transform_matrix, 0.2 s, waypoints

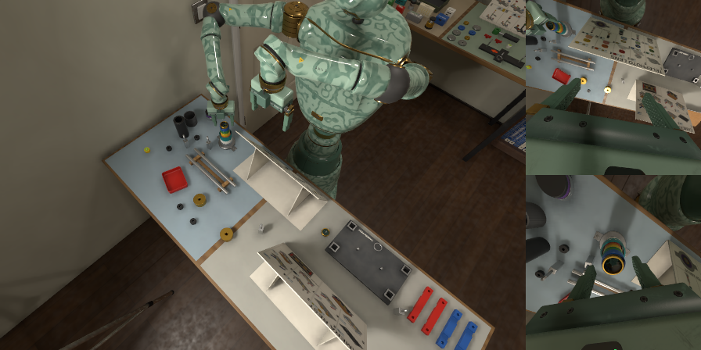R 399 -321 934, -1 1 -100, -66 75 2, 65. L 476 -2 1294, 0 0 -100, 0 100 0, 110. Base. Camera 923 337 1941, -38 -30 -87, -65 76 2
right matrix: -0.751 -0.661 -0.012 0.399 -0.661 0.750 0.012 -0.321 0.001 0.017 -1.000 0.934; gripper: 0.065
left matrix: -1.000 -0.001 -0.002 0.476 -0.001 1.000 0.001 -0.002 0.002 0.001 -1.000 1.294; gripper: 0.110
base: 0.000 0.000 0.000

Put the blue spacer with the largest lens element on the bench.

right matrix: -0.750 -0.661 -0.009 0.398 -0.661 0.750 0.012 -0.321 -0.001 0.015 -1.000 0.916
